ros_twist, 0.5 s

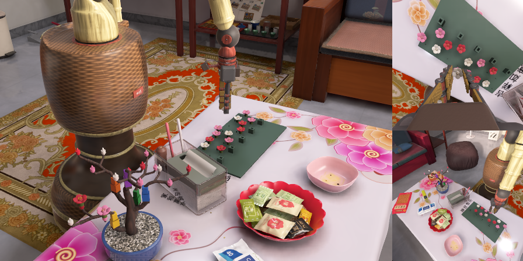R 486 166 122, 0 0 -100, 55 -84 0, 27. Base. Camera 1082 -1111 855, -42 75 -51, 87 49 -1

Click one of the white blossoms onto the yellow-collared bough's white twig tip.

twist: {linear: {x: -0.001, y: -0.194, z: 0.127}, angular: {x: 0.00, y: 0.00, z: 0.00}}
gripper: {position: 0.023}
cmd_vel: {linear: {x: 0.000, y: 0.000}, angular: {z: 0.000}}
